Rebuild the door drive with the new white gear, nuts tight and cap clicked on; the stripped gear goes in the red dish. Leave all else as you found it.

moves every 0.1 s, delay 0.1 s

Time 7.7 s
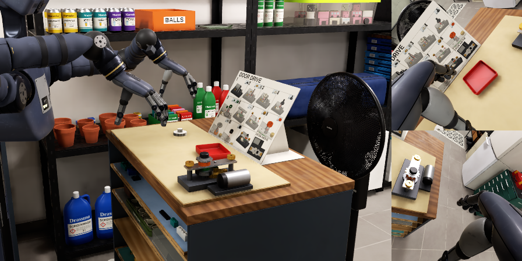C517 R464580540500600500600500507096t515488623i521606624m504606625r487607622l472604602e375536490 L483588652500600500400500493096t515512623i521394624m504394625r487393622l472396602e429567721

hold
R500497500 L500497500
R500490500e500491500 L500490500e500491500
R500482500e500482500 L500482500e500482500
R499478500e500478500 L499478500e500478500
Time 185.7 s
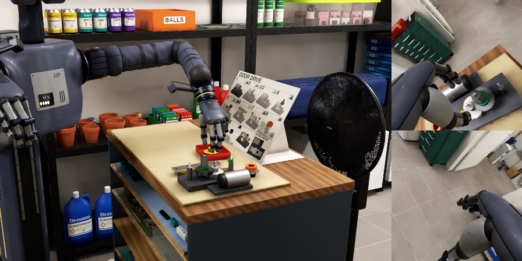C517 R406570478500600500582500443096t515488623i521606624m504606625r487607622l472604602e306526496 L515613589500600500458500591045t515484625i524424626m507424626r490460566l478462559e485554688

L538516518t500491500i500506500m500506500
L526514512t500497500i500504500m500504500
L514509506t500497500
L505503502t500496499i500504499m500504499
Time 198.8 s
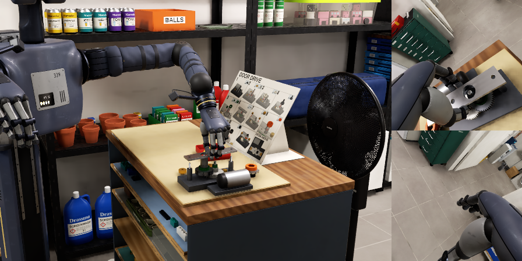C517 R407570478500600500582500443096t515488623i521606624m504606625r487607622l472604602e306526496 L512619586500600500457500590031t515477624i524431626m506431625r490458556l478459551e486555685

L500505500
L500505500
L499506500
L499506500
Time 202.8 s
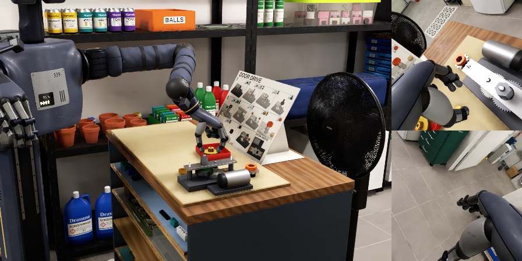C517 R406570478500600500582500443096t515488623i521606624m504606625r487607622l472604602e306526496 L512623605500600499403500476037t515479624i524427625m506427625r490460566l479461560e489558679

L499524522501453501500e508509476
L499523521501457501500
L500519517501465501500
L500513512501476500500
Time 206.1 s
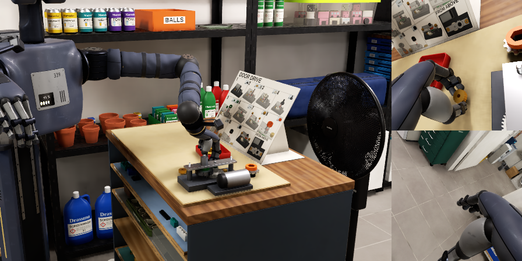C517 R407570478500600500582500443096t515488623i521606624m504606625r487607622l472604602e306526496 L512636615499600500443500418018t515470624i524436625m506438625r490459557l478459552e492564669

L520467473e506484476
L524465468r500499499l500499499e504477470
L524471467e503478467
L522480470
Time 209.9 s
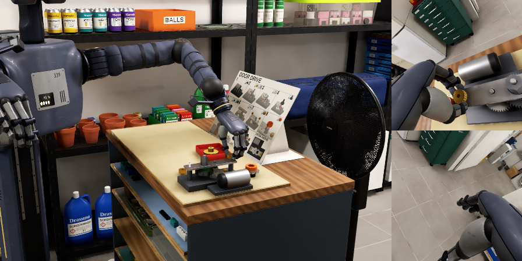C517 R406570478500600500582500443096t515488623i521606624m504606625r487607622l472604602e306526496 L528623594500600501441500581018t516470624i524435625m506437625r490457555l478458550e486553686

L501501500500532500500
L501501500500532500500e504516494
L501501500500533500500
L501501500500538501500
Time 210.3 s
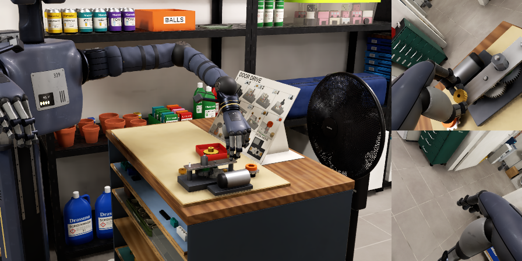C517 R406570478500600500582500443096t515488623i521606624m504606625r487607622l472604602e306526496 L528623594501600500485500599018t516470624i524435625m506437625r490457555l478458550e487559684

L501501500501544501500
L501501500501549500500
L500501500501553500500e513507449
L500501500501554501500
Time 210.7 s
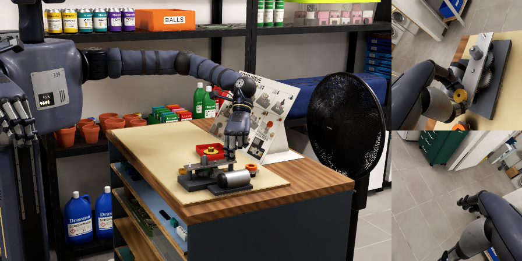C517 R406570478500600500582500443096t515488623i521606624m504606625r487607622l472604602e306526496 L529623594502600500549500587018t516469624i524435625m506437625r490457555l478458550e492564668

L500501500502552501500
L500501500502545501500
L499501500501533500500t499489496i499509497e500499457
L499501501501521500500t500494498i499505498m500503499
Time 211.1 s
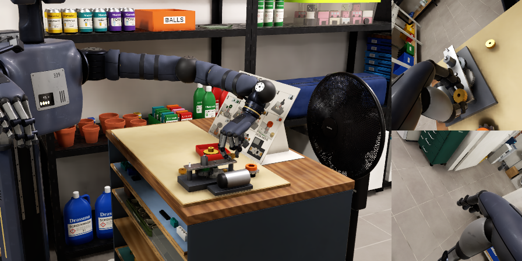C517 R406570478500600500582500443096t515488623i521606624m504606625r487607622l472604602e306526496 L529623593501600499594500535018t516469624i524435625m506437625r490457555l478458550e493565646

L500501501502511500500t500499500i499500500m500501500
Lt500501500i500498500m500498500
L500500501t500502500i500497500m500497500
L500500502500495500500t500503500i500496500m500496500
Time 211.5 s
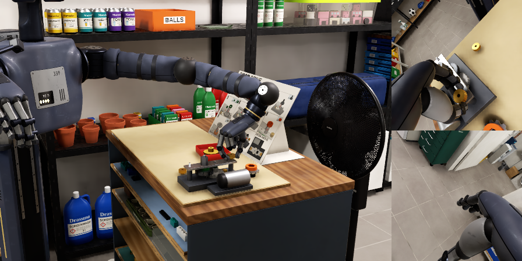C517 R406570478500600500582500443096t515488623i521606624m504606625r487607622l472604602e306525496 L528623594501600500598499521022t516471624i524433625m506436625r490457555l478458550e493565642

L499500502500487500500t500506500i500495500m500494500r500501502l500501501
L499500501500475500500i500498500m500496500r500501504l500501503
L499500501500463500500t500503500r500502507l501502506e501497545
L500500501499453500500l501501503
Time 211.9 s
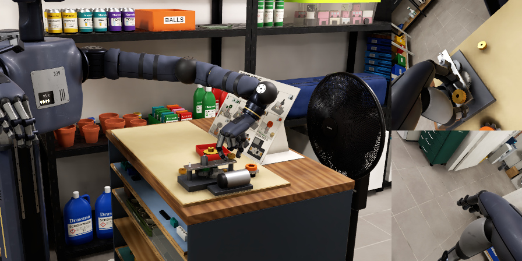C517 R407570478500600500582500443096t515488623i521606624m504606625r487607622l472604602e306526496 L528623594501600501589499546032t515477624i524429625m506430625r490458559l478459553e493564654

L500499501499448500500r500500502l501502503
L499498501499447500500r500500502l501502503e489493556
L499499500499447500500r500500502
Re500501500 L499499499498450500500r500500502l500500502e487484538
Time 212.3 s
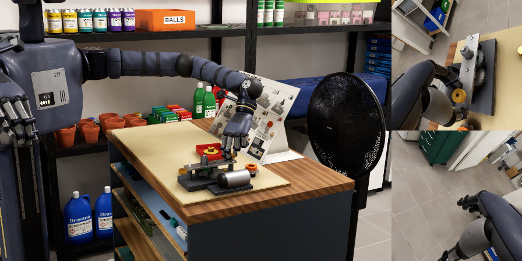C517 R407570478500600500582500443096t515488623i521606624m504606625r487607622l472604602e306526496 L528623595500600502532498595032t515477624i523429625m506430625r490460563l479462557e489562677

L499499499498458499500r500500502
L499499500499464499500l500499501
L500500500499467500500
L500500499499468500500e497485504
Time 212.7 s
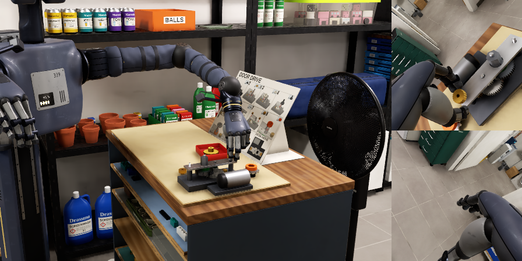C517 R406570478500600500582500443096t515488623i521606624m504606625r487607622l472604602e306526496 L528623594501600501472499596032t515477624i523429625m506430625r490460566l479461559e486556686

L499500499500468500500
L499499499500468500500
L500500500500465500500e503494492
L501500500499461500500
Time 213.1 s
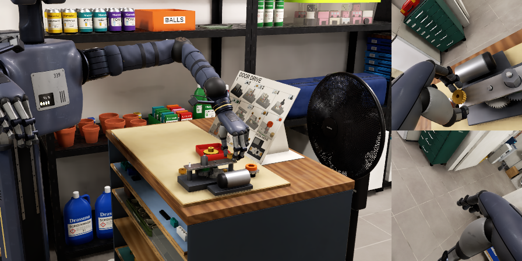C517 R406570478500600500582500443096t515488623i521606624m504606625r487607622l472604602e306526496 L528623594500600501431500572032t515477624i523429625m506430625r490460566l479461559e486551684

L501499499499458499500
L501500500500453500500e511497468
L500500499500448500500
L500499499500445500500
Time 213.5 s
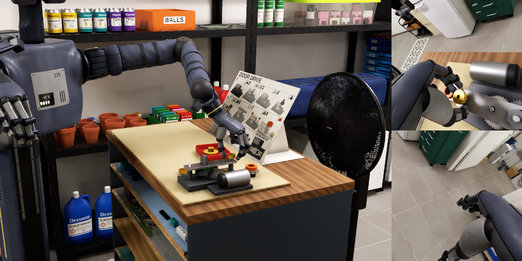C517 R407570478500600500582500443096t515488623i521606624m504606625r487607622l472604602e306526496 L528623594500600500401500515032t515477624i523429625m506430625r490460566l479461559e490550672

L500500500500445500500e509500452
L500500500500448500500
L499500500501452501500t500495500i500503500m500505500
L499501500501462501500i500510500
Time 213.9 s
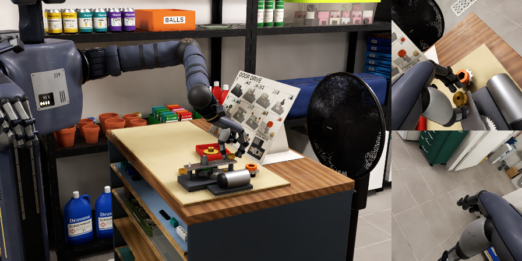C517 R407570478500600500582500443096t515488623i521606624m504606625r487607622l472604602e306526496 L528623594501600499419501441032t515477624i523430625m506430625r490460566l479461559e493552654

L499501500501473501500t500495500m500505500e500503478
L499501500500486501500t499500500i500504500m500506500
Lt500498500m500501500
Lt501493498i500502499m500502498r500500499l500500499
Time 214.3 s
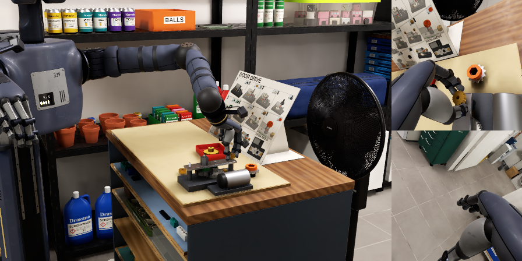C517 R407570478500600500582500443096t515488623i521606624m504606625r487607622l472604602e306526496 L528623594501600500443500418022t515474625i524437625m506436626r490460566l479461559e493553648

Lt501490497i499503499m500502498r500500497l501500497
L500500500500501500500
L500499500500509500500t500491498i499505499m500504499r500500497l501499497
L500499501500519500500r500500497
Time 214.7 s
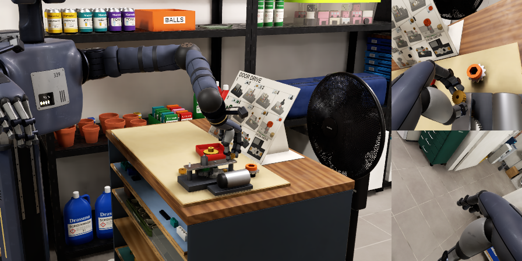C517 R407570478500600500582500443096t515488623i521606624m504606625r487607622l472604602e306526496 L528623594501600500441500419019t515471624i523437625m506436625r490460563l479461557e493553649

L500499501500532500500l500500498
L500500501501543500500r500500497l500500498e498494534
L500500501500550500500
L500500501500553500500t500489497m500504498r500499497l500499498e492496547
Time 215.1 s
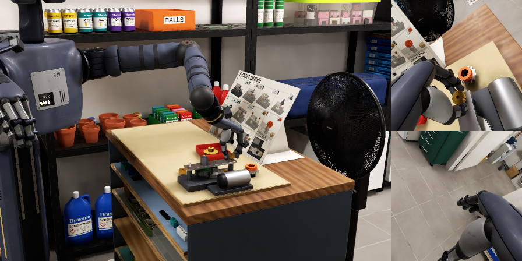C517 R407570478500600500582500443096t515488623i521606624m504606625r487607622l472604602e306526496 L528623594500600501409500459019t515472624i523438625m506437625r490460560l479460554e492551663

L500500501500554500500t501488497i499506498m500505498l500499498
L500500501500554500500t500487497
L500500501500550500500r499499499l500499499e488501537
L500500501500545500500e490494525
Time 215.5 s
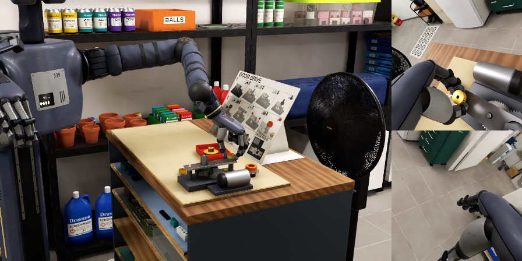C517 R407570478500600500582500443096t515488623i521606624m504606625r487607622l472604602e306526496 L528623594500600501407500537019t516471624i523438625m507437625r490459557l479459552e488551680

L500500501500540500500i499507498r500499499
L501500501499535500500
L501500501499532501500
L501500501500531501500
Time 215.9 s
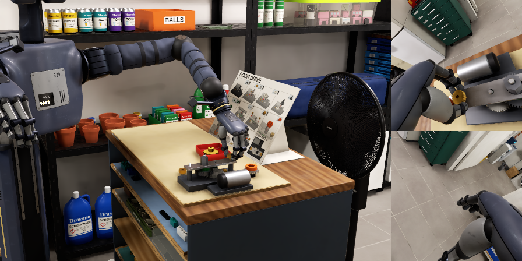C517 R406570478500600500582500443096t515488623i521606624m504606625r487607622l472604602e306526496 L528623594501600501442500581019t516470624i524437625m507436625r490458556l478458551e486551685

L501500501500532500500e502519500
L501500501500533500500
L501500501500534501500
L501500500500538501500
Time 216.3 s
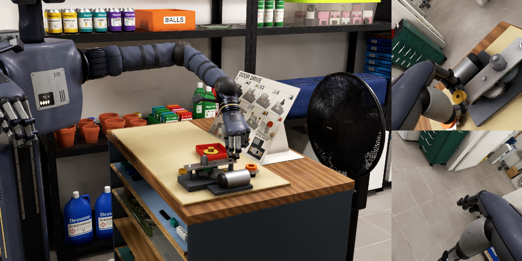C517 R406570478500600500582500443096t515488623i521606624m504606625r487607622l472604602e306526496 L528623594501600501486499599019t516470624i524437625m507436625r490458556l478458551e487557683

L501500500500544501500
L501500500500550501500
L501500500500553501500
L501500500500553501500e510506442
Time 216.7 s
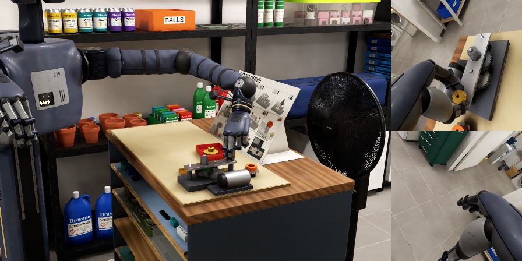C517 R406570478500600500582500443096t515488623i521606624m504606625r487607622l472604602e306526496 L528623594501600500551499586019t516470624i524437625m507436625r490458556l478458551e492563667

L501500500501551501500
L500500500501544500500
L500500500501532501500
L500500500501520501500t500495499i499504499m500503499
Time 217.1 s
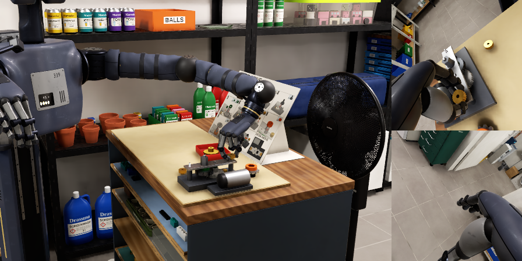C517 R406570478500600500582500443096t515488623i521606624m504606625r487607622l472604602e306526496 L528623594501600499594499533019t516470624i524437625m507436625r490458556l478458551e493565646

L500500500501510500500t500499500i500499500m500501500
Lt500501500i500498500m500498500
L500500500500500500500t500502500i500497500m500497500
L500500500500494500500t500504500i500497500m500496500
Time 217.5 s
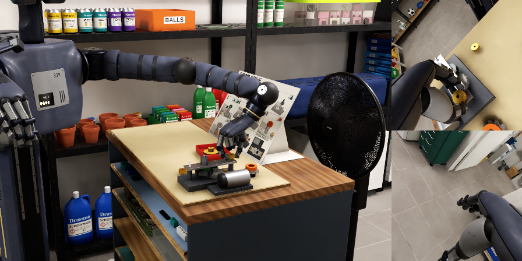C517 R406570478500600500582500443096t515488623i521606624m504606625r487607622l472604602e306526496 L528623594501600500598499521022t516472625i524435626m507434625r490458556l478458551e493565643

L500500500500485500500t500505500i500495500m500495500r500501502l500501501e502498516
L500500501500474500500m500497500r500503503l500502504
L500500501500462500500t499502500i500498500r500501506l500501503e500498545
L499500501499453500500r500500504l501501505
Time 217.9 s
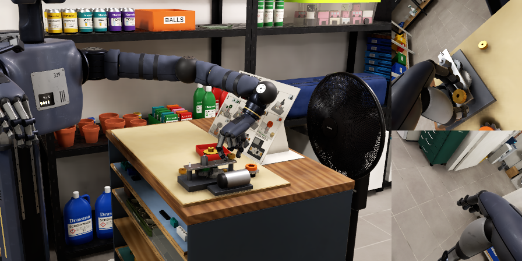C517 R407570478500600500582500443096t515488623i521606624m504606625r487607622l472604602e306526496 L528623594501600501588499548032t516476625i524430626m507429625r490460559l478460554e493564655

L499499501498448500500r500501503e492494561
L500499501498446500500r500500502l501501504
L500499500499447500500r500500502l500500502
Re500500499 L499498499499451500500r500500502l500500502e488483536
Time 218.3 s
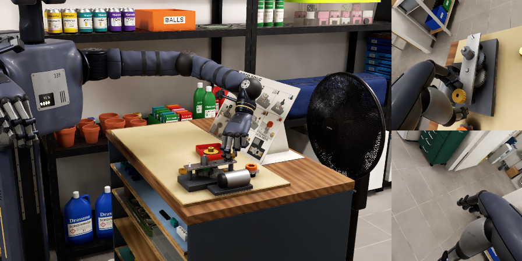C517 R407570478500600500582500443096t515488623i521606624m504606625r487607622l472604602e306526496 L528623594501600501530499595032t515477625i524430626m507429625r490460564l479461558e489561678

L499499499499459499500r500500502l500500501
L499499500499465499500
L500500500499467500500
L500499500499468500500
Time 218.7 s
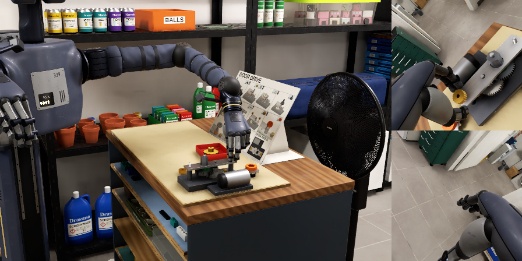C517 R406570478500600500582500443096t515488623i521606624m504606625r487607622l472604602e306526496 L528623594501600501471499596032t515477625i524430626m507429625r490460566l479461560e486555685

L499500500499468500500
L500500499499468500500
L500499499500465500500
L501499499500461499500
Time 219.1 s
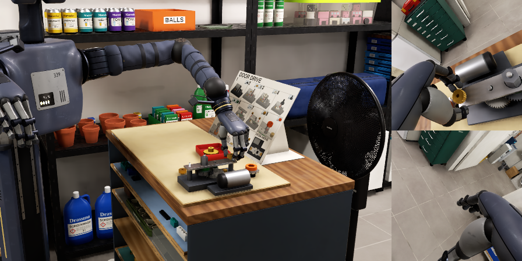C517 R406570478500600500582500443096t515488623i521606624m504606625r487607622l472604602e306526496 L528623594500600500430500572032t515477625i524430626m507429625r490460566l479461560e486553685

L501500499500457499500
L501500500500452500500
L500500500500447500500
L500500499500445500500e512499453
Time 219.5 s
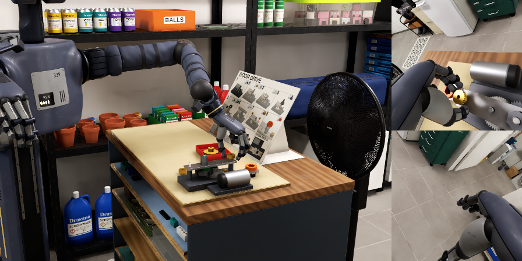C517 R407570478500600500582500443096t515488623i521606624m504606625r487607622l472604602e306526496 L528623594500600500401500513032t515477625i524430626m507429625r490460566l479461560e490554673

L500500499500446500500
L500500500501448500500
L499501500501452501500t500494500i500506500m500505500e503505459
L499500500500463501500
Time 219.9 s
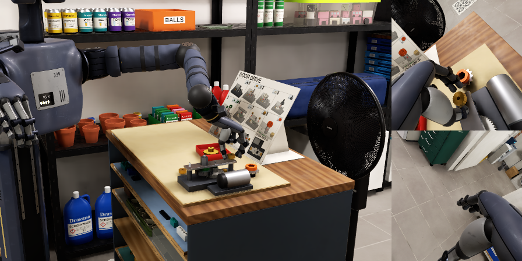C517 R406570478500600500582500443096t515488623i521606624m504606625r487607622l472604602e306527496 L528623594501600500420501440032t515477625i524430626m507430625r490460566l479461560e493555654

L499499500500475501500t500494500i500506500m500505500
L499500501501487501500t500500499i500506500m500505500
L499501501501496500500t500499500i500502500m500503500
Lt501493498i499502499m499502499l500500499
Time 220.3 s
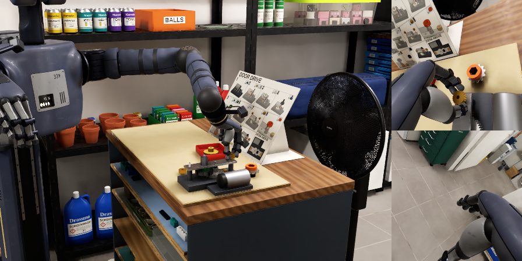C517 R406570478500600500582500443096t515488623i521606624m504606625r487607622l472604602e306527496 L528623594501600500443500418021t515473625i524438626m507436626r490460566l479461560e493556648

Lt501487497i499503498m499503498r500500497l500500497
L500500500500502500500t501485496i499505498m500504498l501500497
L500500501500510500500i499506498r500500497
L501499501500520500500m500505498r500500497l501499498
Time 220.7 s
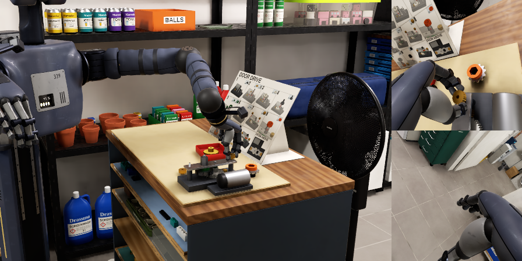C517 R406570478500600500582500443096t515488623i521606624m504606625r487607622l472604602e306527496 L528623594501600500441501419018t515470624i524437625m506436625r491460563l479461557e493556650

L501500501500533500500l500500498
L501500501500544500500r500500497l500500498e497493538
L501500501500551500500r500500497l500500498
L501500501500554500500e491495549
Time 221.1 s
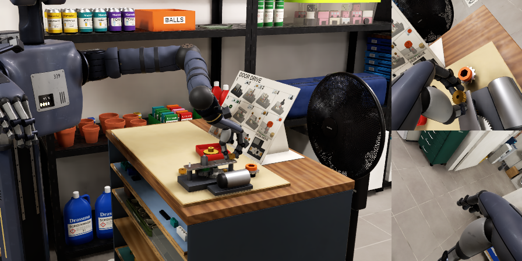C517 R406570478500600500582500443096t515488623i521606624m504606625r487607622l472604602e306527496 L528623594501600500408500461018t515471624i523438625m506437625r491460560l479461554e492554664

L501500501500554500500r499499498l500499498
L501500501500553500500
L501500501500549500500
L500500501500545500500t499487497r500499499l500499499e490496524
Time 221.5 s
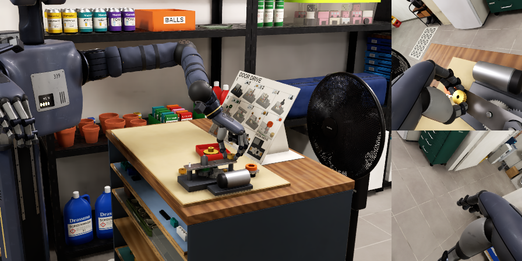C517 R406570478500600500582500443096t515488623i521606624m504606625r487607622l472604602e306527496 L528623594500600501407500538018t516471624i524437625m506437625r490459558l479460552e488555682

L500500501500541500500
L501500501499536500500
L501500501499533500500i499507498r500499499
L501500501500532500500
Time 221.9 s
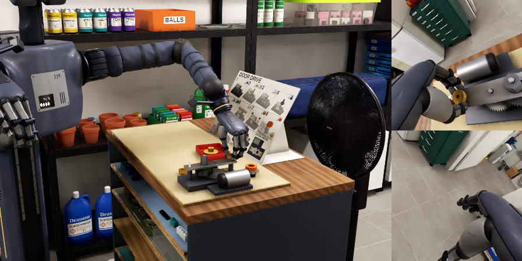C517 R406570478500600500582500443096t515488623i521606624m504606625r487607622l472604602e306527496 L528623594500600501443500582018t515470624i524437625m506437625r490459557l478459551e486554686

L502500500500532500500
L502500500500532500500
L501500500499533500500
L501500500500539501500
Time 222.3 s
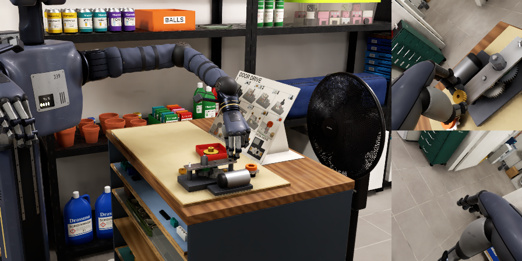C517 R406570478500600500582500443096t515488623i521606624m504606625r487607622l472604602e306527496 L528623594501600501487499599018t516470624i524437625m506436625r490458556l478459551e487558683

L501500500500546501500
L501500500500550501500t498489496r500499500
L501500500500553501500
L501500500500553500500e511504441
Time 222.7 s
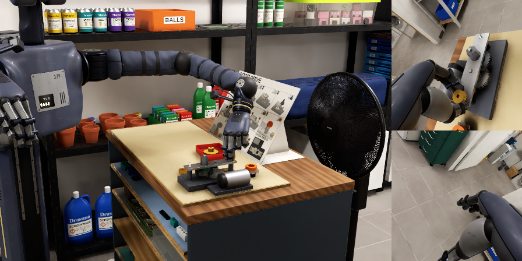C517 R406570478500600500582500443096t515488623i521606624m504606625r487607622l472604602e306527496 L528623594501600501553499585018t515469624i524436625m506436625r490458556l478459551e492564667

L500500499500551500500
L500500499501543500500
L500500499501531501500t499490497
L500500500501519501500t500495499i500503499m500503499
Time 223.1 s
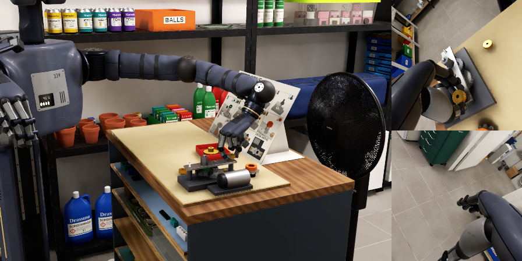C517 R407570478500600500582500443096t515488623i521606624m504606625r487607622l472604602e306527496 L528623594501600500594499533018t514470624i524437625m506436625r490457556l478459551e493565646

L500500500501509500500t501500500i500499500m500499500
Lt500501500i500498500m500498500
Lt500502500i500497500m500497500
L500500500500494500500t499504500i500496500m500496500
